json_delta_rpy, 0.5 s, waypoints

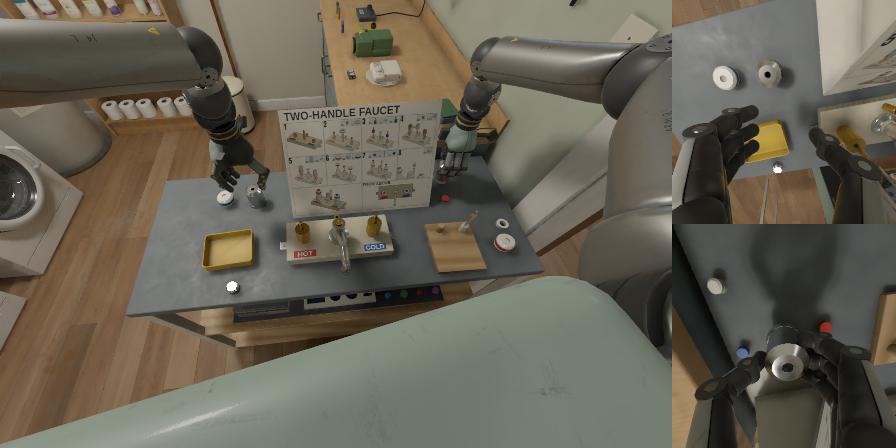R 582 -502 83, -3 1 -100, -96 27 3, 41, tips 0 -27 144, 23 23 146, 0 31 147, -23 21 145. L 604 75 165, 1 0 -100, -44 -90 0, 57, tips 0 38 145, 23 -37 147, 0 -37 147, -23 -36 147. Base. Head -16 58. Camera 124 -21 671, 50 -14 -85, -27 -96 0

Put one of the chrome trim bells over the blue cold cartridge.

{"right": {"position": {"x": -82.2, "y": 46.3, "z": 75.6}, "rotation": {"roll": 0.1, "pitch": 0.1, "yaw": 0.0}, "grip": 0.21, "thumb": {"thumb_x": 0.0, "thumb_y": 12.0, "thumb_z": -3.0}, "index": {"index_x": 0.0, "index_y": -4.3, "index_z": -1.3}, "middle": {"middle_x": 0.0, "middle_y": -15.0, "middle_z": -3.0}, "ring": {"ring_x": 0.0, "ring_y": -0.2, "ring_z": 0.9}}, "left": {"position": {"x": -0.8, "y": 0.0, "z": 0.5}, "rotation": {"roll": 0.0, "pitch": -0.1, "yaw": 0.0}, "grip": 0.46, "thumb": {"thumb_x": 0.0, "thumb_y": 0.7, "thumb_z": 0.0}, "index": {"index_x": 0.0, "index_y": -0.4, "index_z": 0.0}, "middle": {"middle_x": 0.0, "middle_y": -0.4, "middle_z": 0.0}, "ring": {"ring_x": 0.0, "ring_y": -0.2, "ring_z": 0.0}}, "base": {"forward": 0.0, "left": 0.1, "turn_left": 0.0}, "head": {"pan": 0.1, "tilt": -0.1}}
